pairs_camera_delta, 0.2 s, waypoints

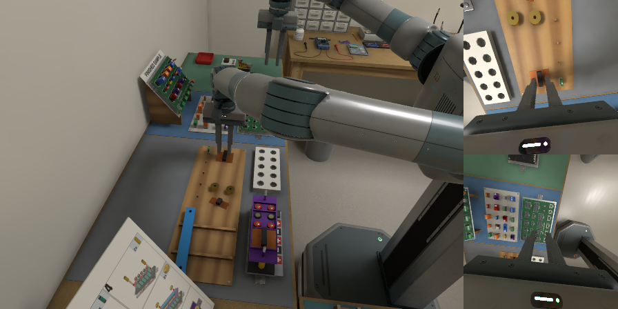R 147 -339 1038, -3 75 66, 99 10 -6, 28. L -25 -18 968, -3 75 66, -99 -10 7, 23. Base. Camera 669, 3 -75 -67

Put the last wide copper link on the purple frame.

R: position x=-1 y=+0 z=+0 | L: position x=+0 y=+17 z=+12 rotation rx=-0.2 ry=-0.1 rz=+0.1 | base forward=-1 left=+0 turn_left=+0.0
